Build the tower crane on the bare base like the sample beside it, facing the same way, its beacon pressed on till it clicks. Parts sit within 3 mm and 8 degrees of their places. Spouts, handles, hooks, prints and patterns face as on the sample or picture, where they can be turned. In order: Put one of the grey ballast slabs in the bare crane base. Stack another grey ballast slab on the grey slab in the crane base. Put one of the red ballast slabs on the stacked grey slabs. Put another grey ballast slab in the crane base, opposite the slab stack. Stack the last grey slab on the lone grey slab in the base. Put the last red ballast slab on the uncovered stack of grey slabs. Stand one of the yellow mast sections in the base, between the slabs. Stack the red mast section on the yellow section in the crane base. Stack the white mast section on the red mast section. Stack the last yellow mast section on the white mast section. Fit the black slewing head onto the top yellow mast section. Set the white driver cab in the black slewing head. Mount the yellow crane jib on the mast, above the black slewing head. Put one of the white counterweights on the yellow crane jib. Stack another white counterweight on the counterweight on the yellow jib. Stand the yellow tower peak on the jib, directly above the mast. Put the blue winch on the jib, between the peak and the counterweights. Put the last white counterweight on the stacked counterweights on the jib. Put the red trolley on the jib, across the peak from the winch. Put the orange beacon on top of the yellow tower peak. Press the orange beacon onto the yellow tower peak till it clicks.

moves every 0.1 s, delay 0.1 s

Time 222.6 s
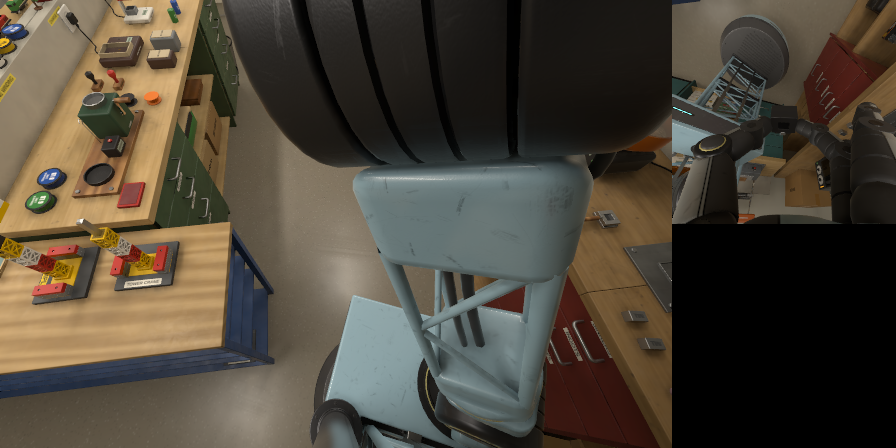C561 R580634335516592464591500541028t500473675i530602674m500524678r470595676e508514278

B454503424
B453504422
B453504421
B453504422
B452504423
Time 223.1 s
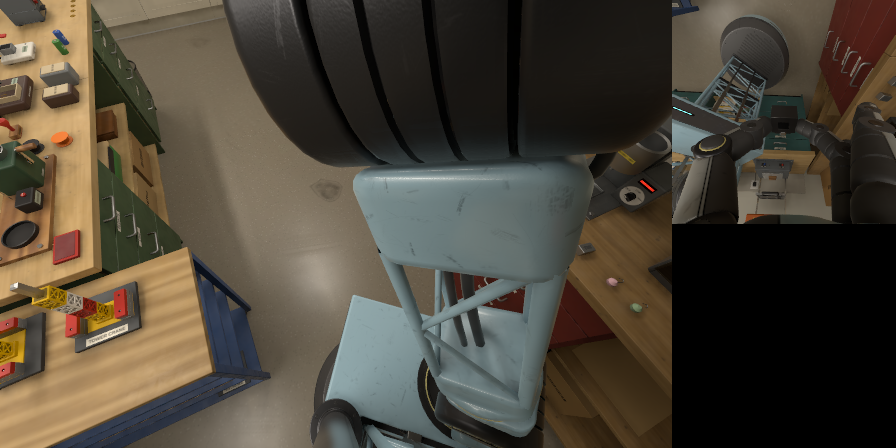C561 R580634335516592464591500541028t500473675i530602674m500524678r470595676e509514277

B452504423
B453504423
B454504424
B455504426
B456503428
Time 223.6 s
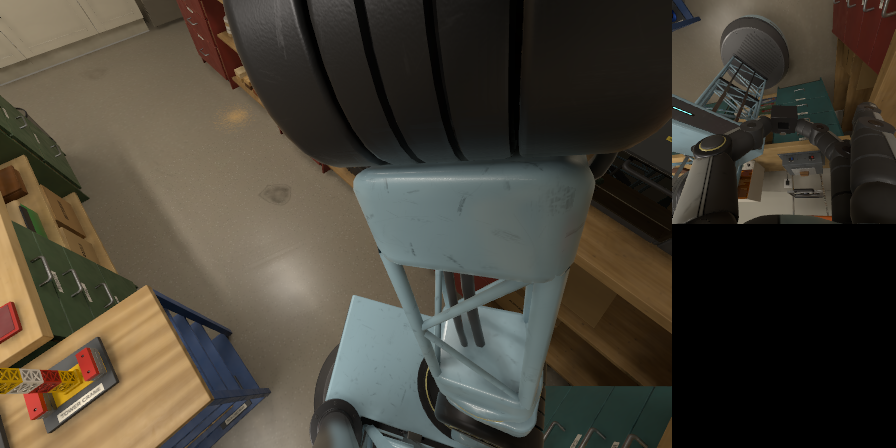C561 R580634335516592464591500541028t500473675i530602674m500524678r470595676e508514278

B457503431
B459503433
B461503436
B464503440
B466503444
